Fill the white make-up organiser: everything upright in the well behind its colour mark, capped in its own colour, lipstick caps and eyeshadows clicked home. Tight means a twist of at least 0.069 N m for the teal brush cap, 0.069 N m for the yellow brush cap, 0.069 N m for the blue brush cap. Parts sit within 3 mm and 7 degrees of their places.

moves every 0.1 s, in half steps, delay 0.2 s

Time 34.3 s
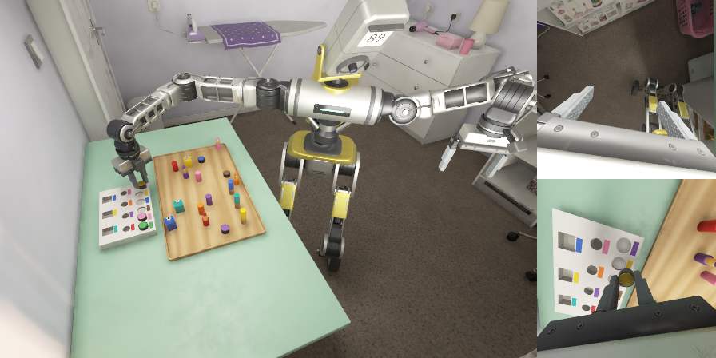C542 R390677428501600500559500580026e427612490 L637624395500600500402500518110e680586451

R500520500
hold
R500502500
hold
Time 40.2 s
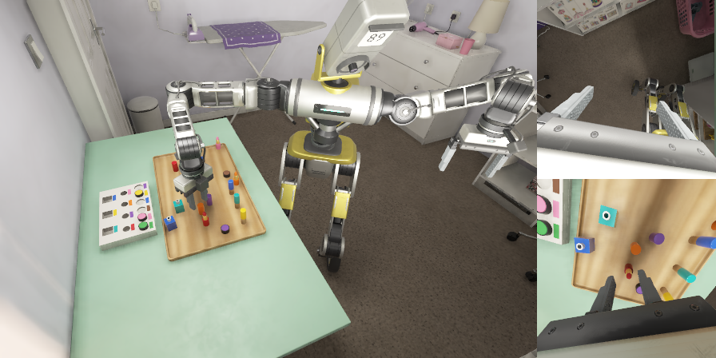C542 R451671401500600500559500580039e427612469 L637623395500600500402500518110e680585451

R555520479e513504453
R527526490
R508516496
R502506500
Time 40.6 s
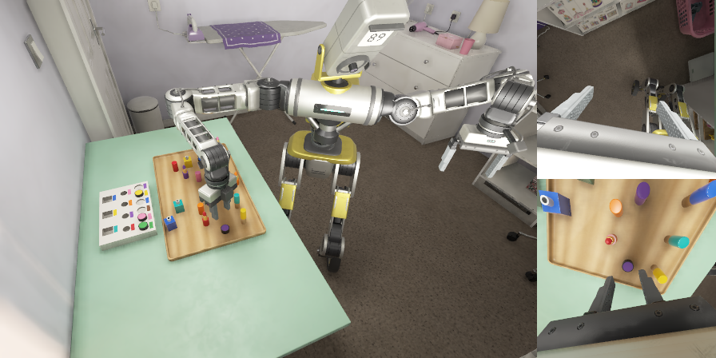C542 R468673394499600500559500581042e430612456 L637624395500600500402500518110e680585451

hold
hold
hold
hold
R498498500
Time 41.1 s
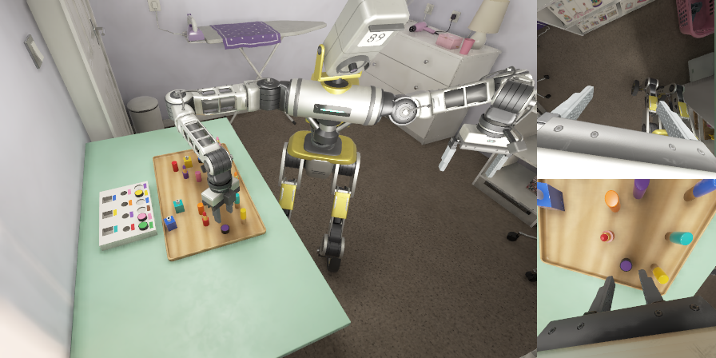C542 R469675394500600500559500580042e431612455 L637624395500600500402500518110e680585451

hold
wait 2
R500508500
R500520500
R500536500
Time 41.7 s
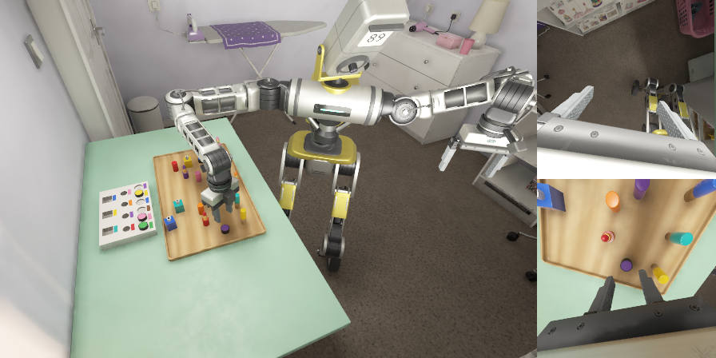C542 R468675394500600500559500580042e431612455 L637624395500600500402500518110e680585451

R500546498
R500554500
R500552500
R500540500
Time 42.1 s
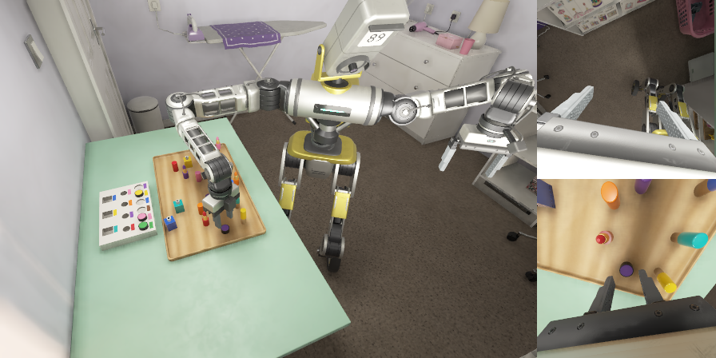C542 R468683394500600500559500580042e431615454 L637624395500600500402500518110e680585451

R500524500
R500510500
hold
R500500500
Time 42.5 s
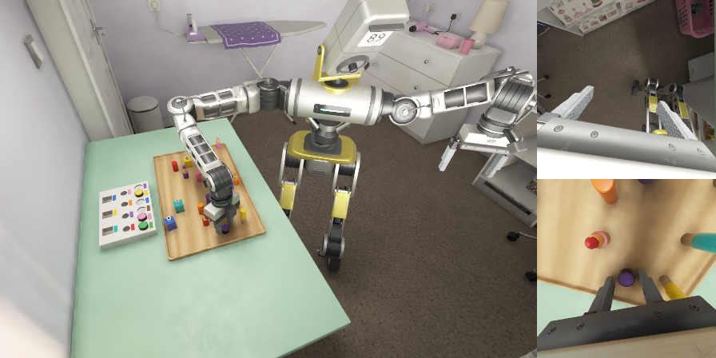C542 R468691394500600500559500580042e432618453 L637624395500600500402500518110e680585451

R500500500500500500460
R500500500500500500460
R500500500500500500469
hold
hold
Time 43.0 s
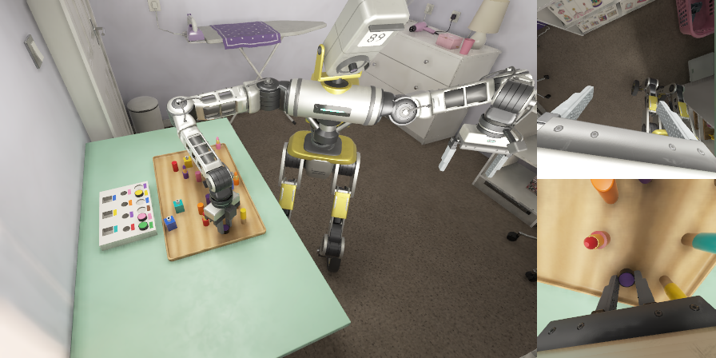C542 R468691394500600500559500580027e432618453 L637624395500600500402500518110e680585451

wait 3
R500484500
R496466502
R486442507
R471424514
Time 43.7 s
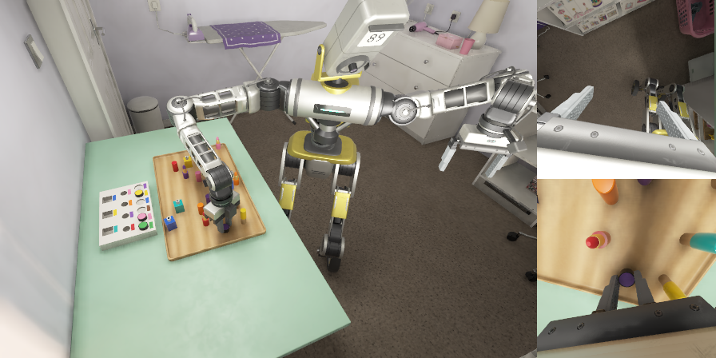C542 R468689394500600500559500580026e431617453 L637624395500600500402500518110e680585451

R451422523
R434428532
R421440539
R413452543
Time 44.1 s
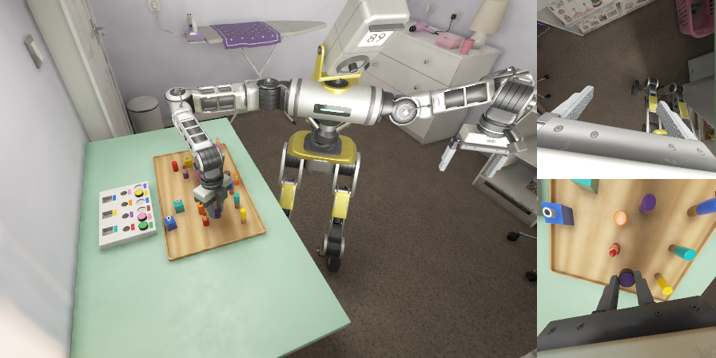C542 R460673398500600500559500581026e429613461 L637624395500600500402500518110e680585451

R409464543
R407474544
R405482546
R403488546
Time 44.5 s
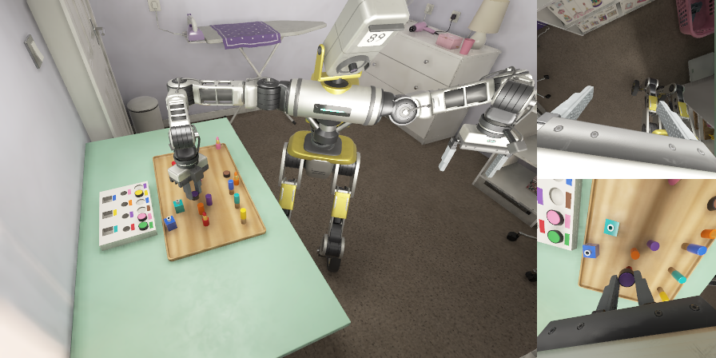C542 R442664407500600500559500581026e427611476 L637624395500600500402500518110e680585451

R403496546
R403500546
R403502546
R403506546
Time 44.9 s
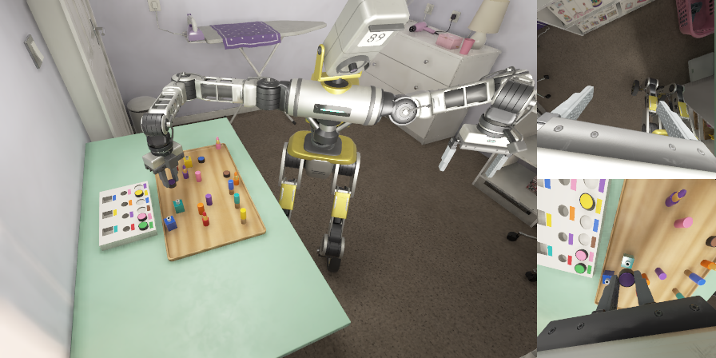C542 R421662417500600500559500580026e427611488 L637624395500600500402500518110e680585451

R405516546
R407524544
R411536543
R417550541
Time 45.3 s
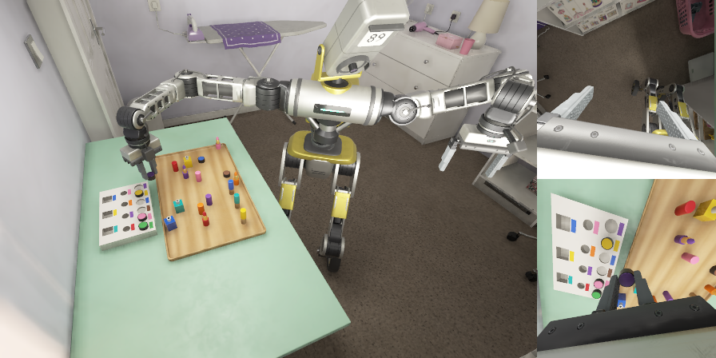C542 R401664427500600500559500580026e428612494 L637624395500600500402500518110e680585451

R434564532
R455572521
R477562509
R494544502
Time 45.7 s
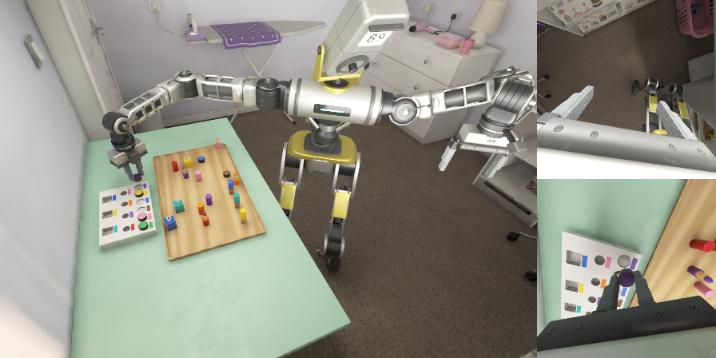C542 R385675436500600500559500580026e428612493 L637624395500600500402500518110e680585451

R500522500
hold
hold
hold
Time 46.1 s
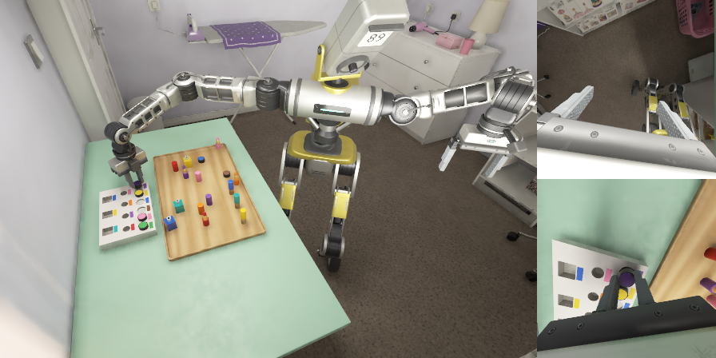C542 R383683436500600500559500580026e428613491 L637624395500600500402500518110e680585451

R500500500
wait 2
R500502500
R500506500
R500512500
R500514500
R500510500
hold
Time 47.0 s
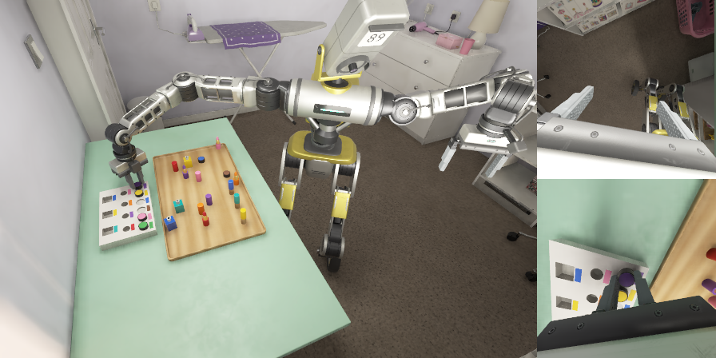C542 R383685436500600500559500580026e427613491 L637624395500600500402500518110e680585451

hold
R498512500
R498522500
R500534500
R500544500
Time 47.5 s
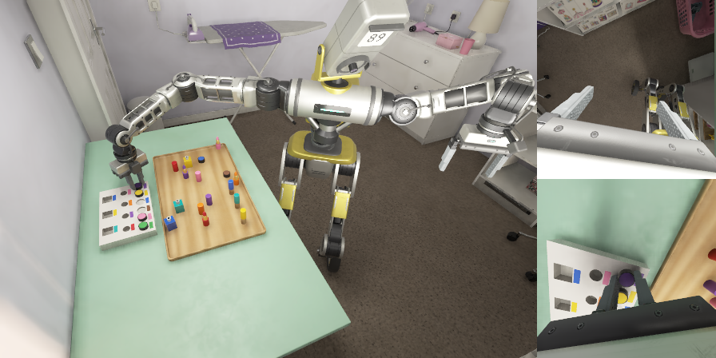C542 R383686436500600500559500580026e427613490 L637624395500600500402500518110e680585451

R500546500
hold
hold
hold
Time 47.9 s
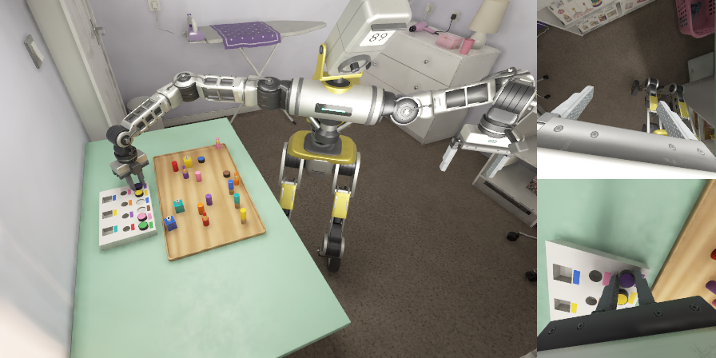C542 R383687436499600499560501580027e427613489 L637624395500600500402500518110e680585451

R500518502
R500500502
R500496502
hold
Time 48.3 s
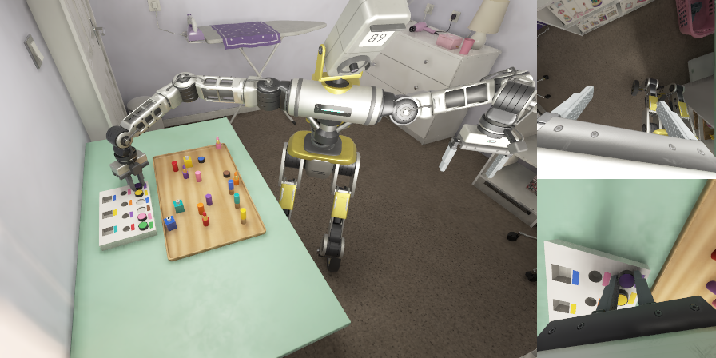C542 R383687436500600500559500580026e427613490 L637624395500600500402500518110e680586451

hold
hold
R500494500500500500510
hold
hold
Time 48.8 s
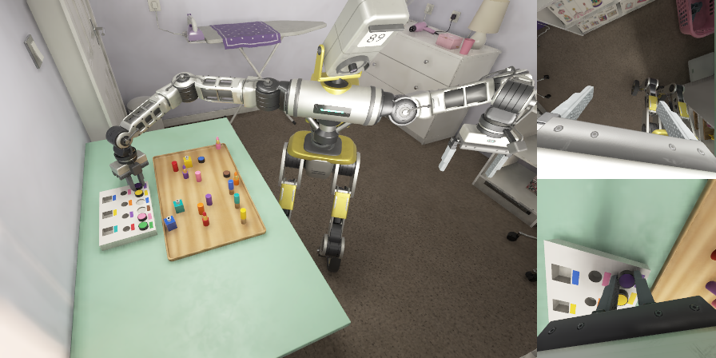C542 R383687436500600500559500581026e427613490 L636623395500600500402500518110e680585451

R500502500
hold
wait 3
R500488500
R504472502
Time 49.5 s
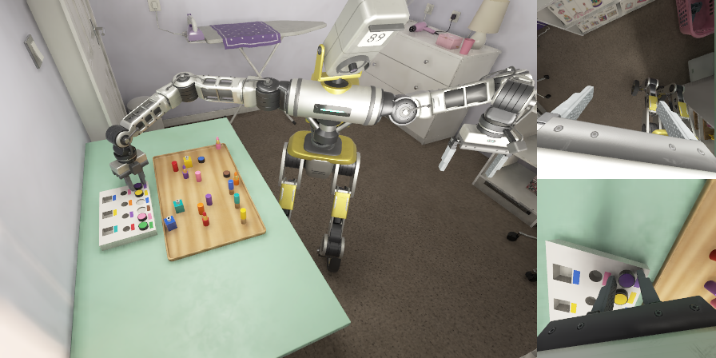C542 R383686436500600500559500581036e427613490 L637623395500600500402500518110e680585451

R515454509
R531442518
R552444531
R568456542
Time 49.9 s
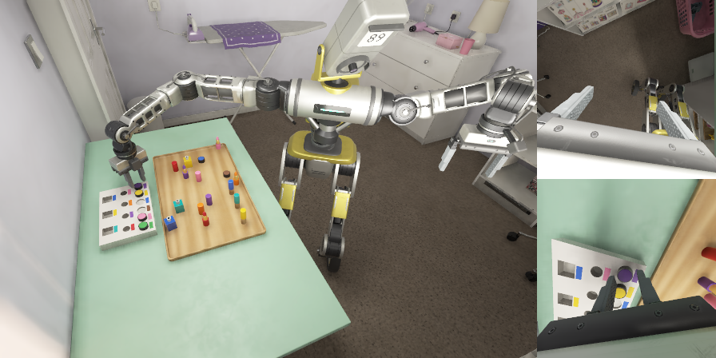C542 R384681437500600500559500581036e428612493 L637624395500600500402500518110e680585451

R577474549e525494576
R583486551
R587496551
R585502551502500498497
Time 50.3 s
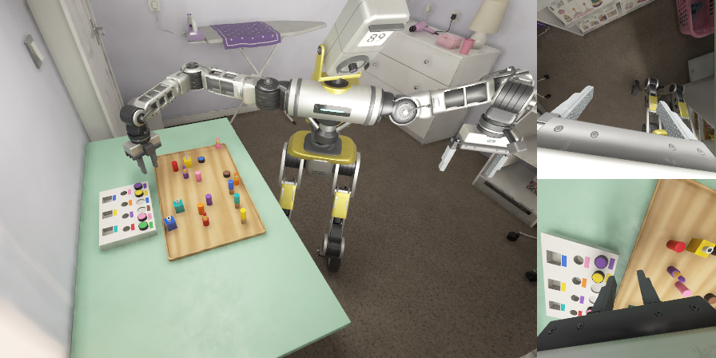C542 R398671445499600500559501581036e432609508 L637624395500600500402500518110e680585451

R579508547
R568514540500500498500e535496550
R542520527e522500529
R519524511e508500508
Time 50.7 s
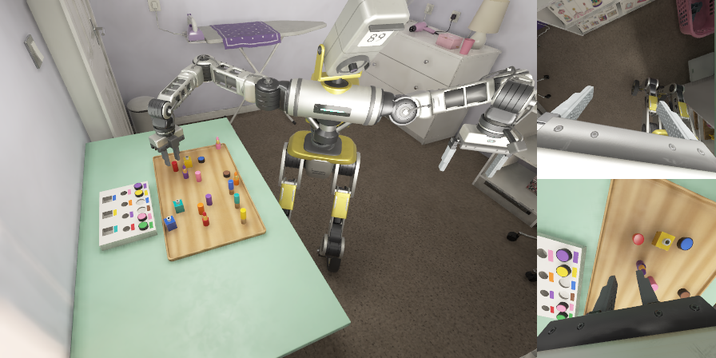C542 R415671455499600500559500581033e441607523 L637624395500600500402500518110e680585451

R506518502e500502500
hold
hold
hold
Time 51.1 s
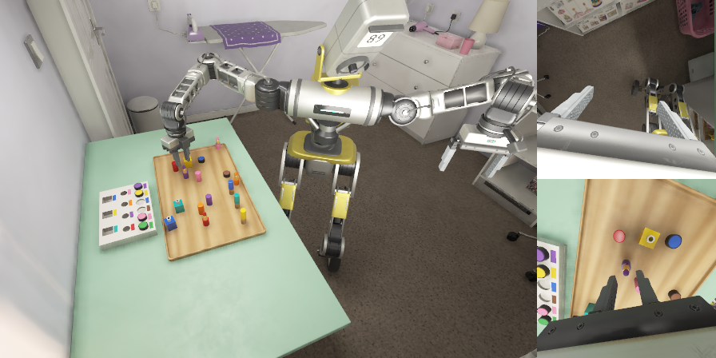C542 R421675459500600500559500581033e444607526 L637624395500600500402500518110e679585451

R500512500
R498526500
R498544500
R500556500
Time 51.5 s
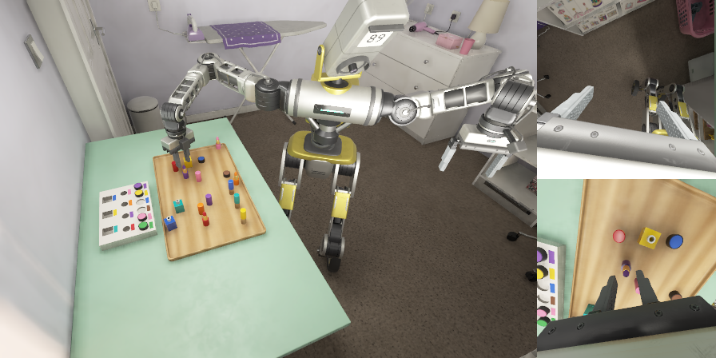C542 R421677459500600500559500581033e443607526 L637624395500600500402500518110e680585451

R500550500
R500534500
R500516500
hold
